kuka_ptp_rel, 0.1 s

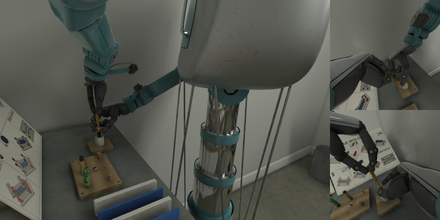R joints 4 3 -26 60 108 -22 -40, 398 26 864, 5 89 -45, 100 -6 0, 8, tips 15 30 125, 15 64 125, 6 43 74. L joints 60 31 -103 100 24 -38 49, 396 38 937, 4 -2 -100, -65 76 -4, 0, tips 15 -38 124, 24 -54 125, 6 -53 125. Torso joints 494. Base. Camera 136 626 1157, 7 -94 -33, -100 -9 3

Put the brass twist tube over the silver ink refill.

R: PTP_REL {A1 0.06, A2 -0.29, A3 0.18, A4 -0.34, A5 0.08, A6 -0.08, A7 -0.40}
R: GRIP(8.7)
L: PTP_REL {A1 -0.51, A2 -0.26, A3 0.04, A4 -0.81, A5 -0.37, A6 0.48, A7 -0.03}
L: GRIP(0.0)
